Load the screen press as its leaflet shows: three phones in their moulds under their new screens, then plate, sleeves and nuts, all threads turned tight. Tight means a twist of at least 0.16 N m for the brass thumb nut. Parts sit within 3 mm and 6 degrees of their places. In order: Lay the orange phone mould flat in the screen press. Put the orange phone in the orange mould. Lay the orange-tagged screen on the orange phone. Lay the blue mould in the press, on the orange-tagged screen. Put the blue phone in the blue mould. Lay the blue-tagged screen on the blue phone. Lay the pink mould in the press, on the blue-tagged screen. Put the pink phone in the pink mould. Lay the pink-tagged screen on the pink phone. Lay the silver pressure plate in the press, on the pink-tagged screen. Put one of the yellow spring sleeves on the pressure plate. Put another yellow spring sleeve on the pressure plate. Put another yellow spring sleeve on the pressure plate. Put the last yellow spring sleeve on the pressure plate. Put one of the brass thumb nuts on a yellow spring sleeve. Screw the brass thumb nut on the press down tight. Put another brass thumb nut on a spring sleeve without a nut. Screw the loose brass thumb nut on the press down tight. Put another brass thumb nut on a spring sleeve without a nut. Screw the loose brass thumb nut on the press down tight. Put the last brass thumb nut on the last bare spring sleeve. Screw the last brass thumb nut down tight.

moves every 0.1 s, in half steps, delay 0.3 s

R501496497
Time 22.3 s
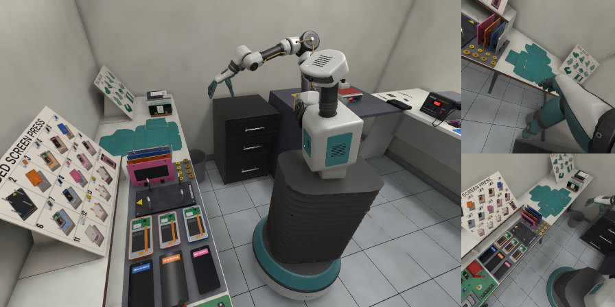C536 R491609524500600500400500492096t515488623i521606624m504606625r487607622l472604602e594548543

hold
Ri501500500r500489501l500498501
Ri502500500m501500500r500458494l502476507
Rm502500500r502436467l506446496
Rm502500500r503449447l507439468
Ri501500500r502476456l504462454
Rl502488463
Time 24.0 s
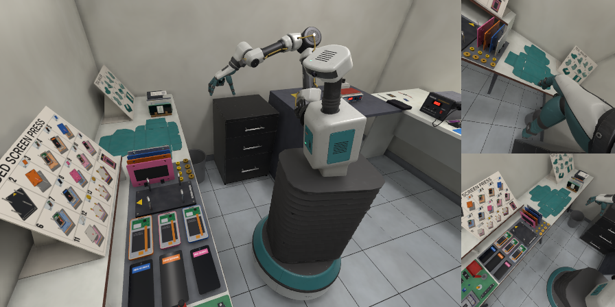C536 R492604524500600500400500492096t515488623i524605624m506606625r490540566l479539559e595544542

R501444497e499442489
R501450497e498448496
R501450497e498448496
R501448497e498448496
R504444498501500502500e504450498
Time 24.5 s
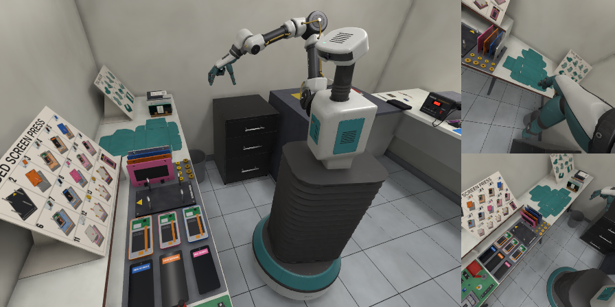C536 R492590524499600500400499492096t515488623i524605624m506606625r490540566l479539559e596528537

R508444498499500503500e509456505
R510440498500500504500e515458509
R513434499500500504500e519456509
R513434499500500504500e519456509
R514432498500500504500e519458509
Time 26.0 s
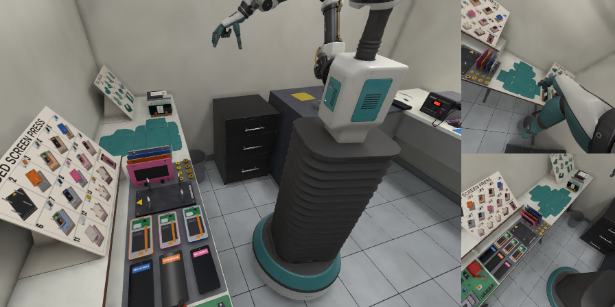C536 R498547524492600499401492492096t515488623i524605624m506606625r490540566l479539559e605491536

R505442496e507456510
R503446497e504456509
R501456497500500500500e500462515
R501468497e500472520
R500478496e501484517
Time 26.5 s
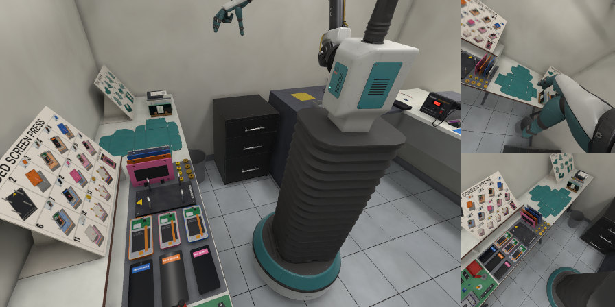C536 R499533524490599499401490492096t515488623i524605624m506606625r490540566l479539559e607478536

R498488496
hold
hold
hold
R501494497
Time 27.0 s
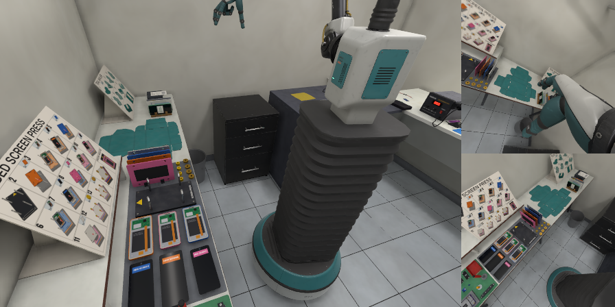C536 R499527524490600499401490492096t515488623i524605624m506606625r490540566l479539559e607470537

hold
R501498497t500509501i500488501m500491500
R500502496t500512501i500485501m500488500
R500502496t500513501i500487500m500488500
Rt500512500i500489500m500488500
Rt500513500i500488500m500488500
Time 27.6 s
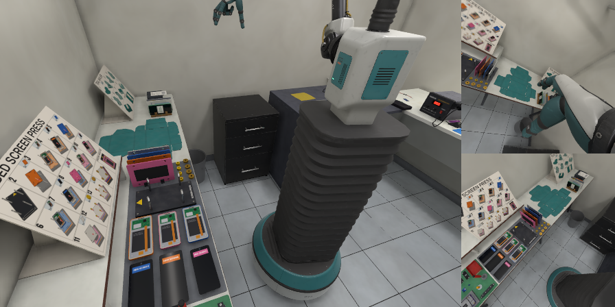C536 R499527524490600499401490492096t515490624i524602625m506604625r490540566l479539559e608471537

Rt500512500i500488500m500488500
Rt500512500i500488500m500488500
Rt500511500i500488500m500488500
Rt500510500i500488500m500488500
Rt500509500i500488500m500488500
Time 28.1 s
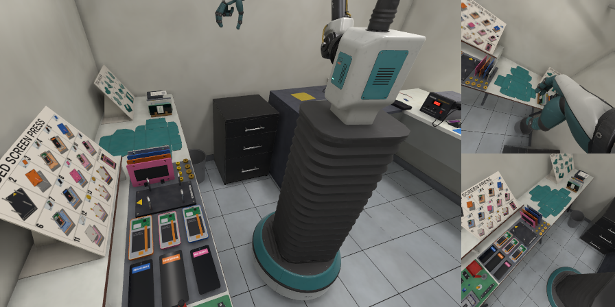C536 R499528524490600499401490492057t515510624i524580625m506584625r490540566l479539559e607471538

R500494496t500510500i500494500m500488500
Rt500510500i500495500m500495500
Rt500504500m500495500
R498496496t500504500
R498496496t500503499i500497499m500496499
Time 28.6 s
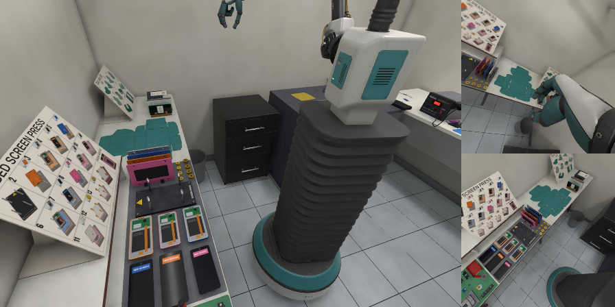C536 R499528524490600499401490492024t515525625i524563626m506565626r490540566l479539559e608471538

Rt500502500i500500499m500499500
R499496498i500501500
R498496501
R497496508503496501500m500501500
R495496518503494501500
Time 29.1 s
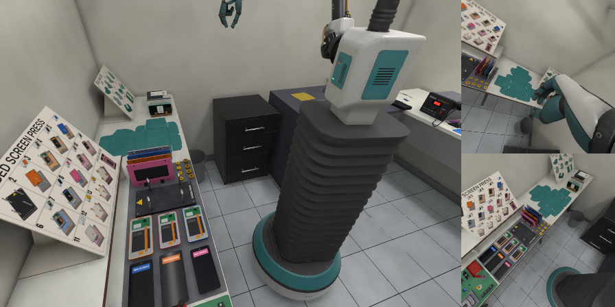C536 R499528524490600499401490492012t515533624i524559625m506560625r490540566l479539559e607471537

R494494529503492501500
R493496538504490500500
R492500545507488501500
R492504554507486501500
R492508563507484501500
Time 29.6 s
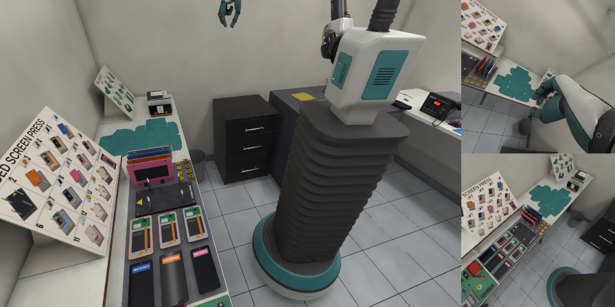C536 R498527528490599500401490489014t515532625i524561625m506561625r490540566l479539559e607473541

R493516571508482498500
R494526578508480498500
R496536581508480498500
R497548585505478497500
R503562587505476497500
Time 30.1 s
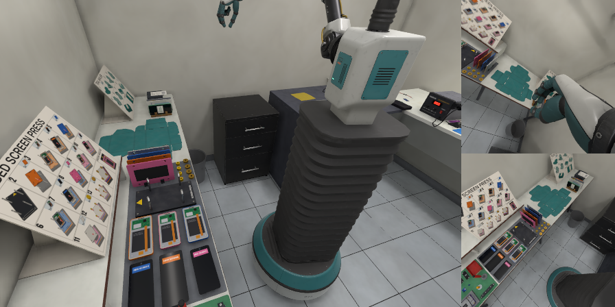C536 R497530543489599504403490476014t515532625i524561625m506561625r490540566l479539559e605485554

R506576585505474496500
R511588581505472496500
R514600573502470495500
R516610563500470496500
R520618553498470496500
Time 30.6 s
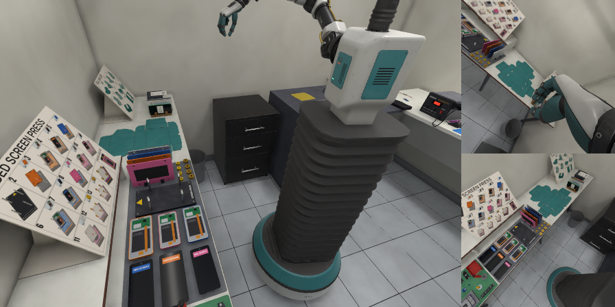C536 R497544565490599506410493457014t515532625i524561625m506561625r490540566l479539559e602506568

R524622542497468497500e483604515
R527626529495466498500
R530626517493468499500
R530624504491468500500
R532618494491470500500
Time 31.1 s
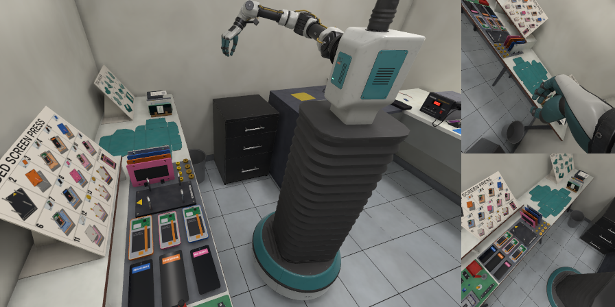C536 R501572581492600502424495435014t515532625i524561625m506561625r490540566l479539559e597532574

R531610486490472502500
R529598482490474502500
R527586477490478502500
R523572474490480502500
R520558477493484503500
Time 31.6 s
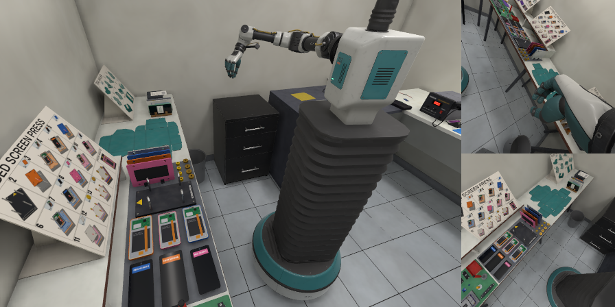C536 R507603582492599492444489418014t515532625i524561625m506561625r490540566l479539559e594553573

R516544482495488503500
R513530485496492502500
R508516490
R506502493498498501500
hold
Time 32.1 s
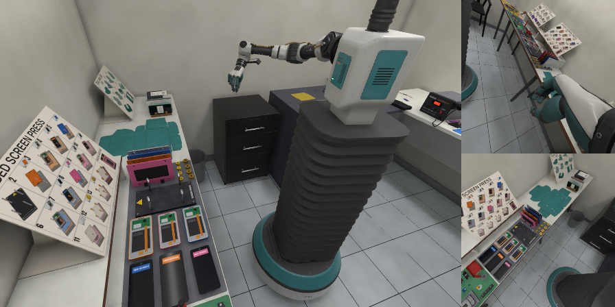C536 R512621577491598483458481411014t515532625i524561625m506561625r490540566l479539559e592565570

hold
R501496497
hold
B502501503
B506503512
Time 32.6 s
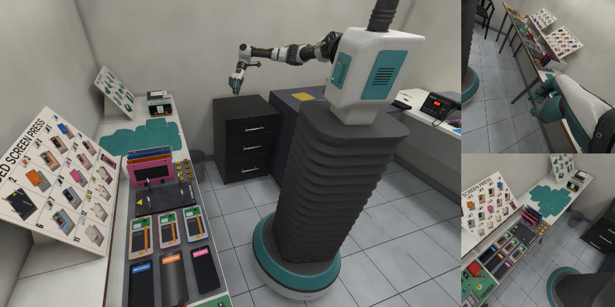C536 R513623576491598481460479411014t515532625i524561625m506561625r490540566l479539559e592567570

B513505525
B519508537
B525511548
B530514558
B534517567
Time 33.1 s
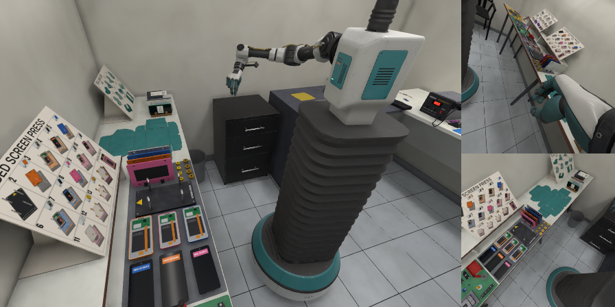C536 R507623572492598480463479410014t515532625i524561625m506561625r490540566l479539559e585567567

B537519573
B539519578
B540519579
B539520579
B538520576
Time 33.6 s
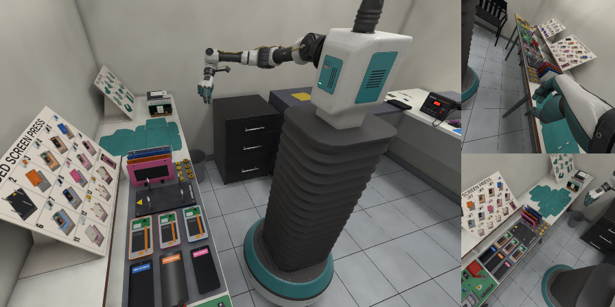C536 R467623535496598479484479404014t515532625i524561625m506561625r490540566l479539559e545567548

B537518573
B533516566
B530514559
B525512549
B519509538
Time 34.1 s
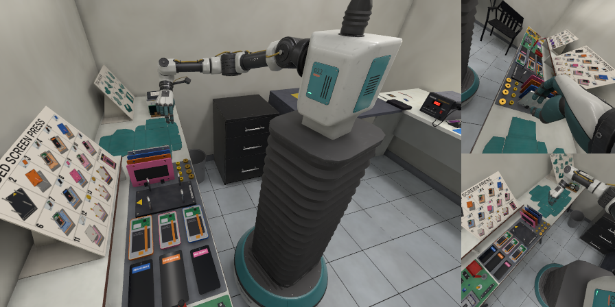C536 R429623476503598479511479403014t515532625i524561625m506561625r490540566l479539559e500567511

B513506526
B506502513
hold
hold
hold
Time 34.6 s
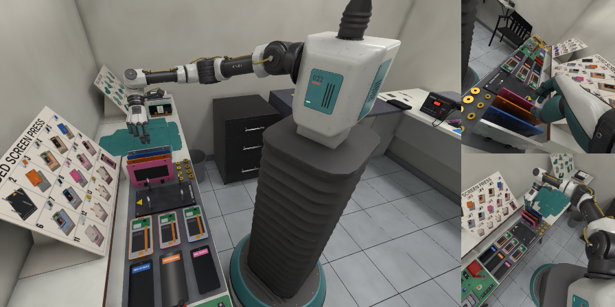C536 R416623437506598480528479406014t515532625i524561625m506561625r490540566l479539559e480567484

hold
hold
hold
hold
hold
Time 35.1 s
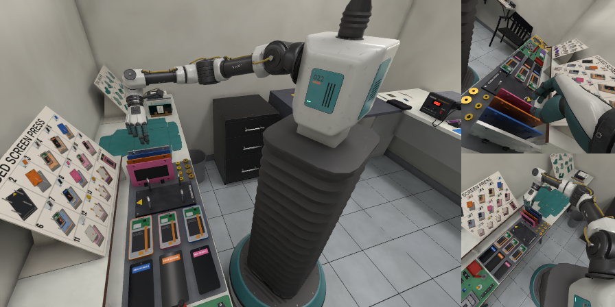C536 R416623437506598480528479406014t515532625i524561625m506561625r490540566l479539559e479567483

R504500500
R508514498
R511534495500498500500
R513558494
R512572492500496500500
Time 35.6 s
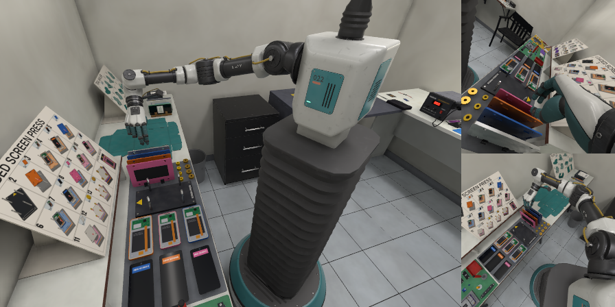C536 R416623437506598480528479406014t515532625i524561625m506561625r490540566l479539559e479567483

R513570494
R508556494
R505542497
R504532498
R504516500
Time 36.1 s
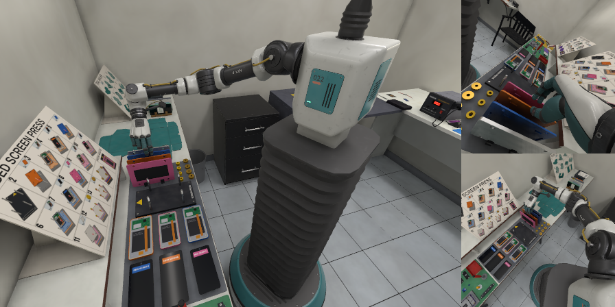C536 R418638436507598480530478407014t515532625i524561625m506561625r490540566l479539559e480577478

R504504500
hold
hold
Rt500503500i500495500m500495500
Rt500504500
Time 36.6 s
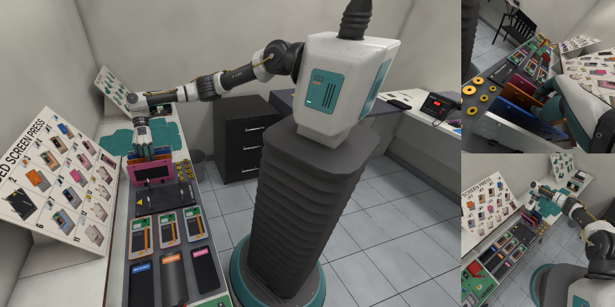C536 R418645435507598480530479407011t515535624i524561625m506561625r490540566l479539559e480581473

Ri500494500m500495500
Rt500504500i500494500m500495500
Rt500504500i500494500m500495500
Rt500506498i499497498m500497498
Rt502521491i497491495m499491494r500501498l500501498
Rt504534482i496485492m499486491r500500497l500500497
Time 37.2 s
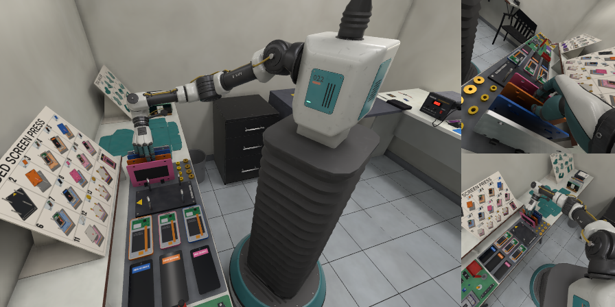C536 R418645436507598480530479407002t515538624i524555626m506555626r490540566l479539559e480581474

Rt505535480i496482492m499483490r500500497l501500497
Rt505534480i496481491r500500497l501501498
R504490498t505534481m499482490r500500497l501501498
R504474498m499482489r500500497l500500498
R504452498t506533481r500500497l500500498
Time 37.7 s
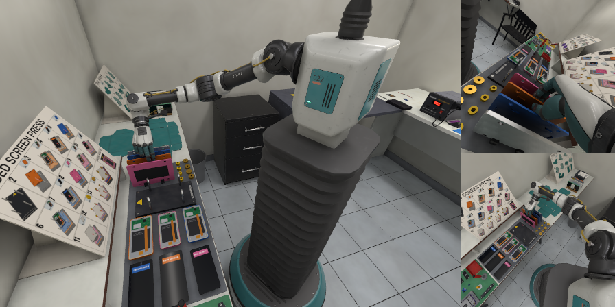C536 R418645436507598480530479407000t515541623i524554625m506554625r490540564l479539557e480581474

R504424498
R504404500r500501497l500501498
R504388500
R504386500
R504402498r500501498l500501498
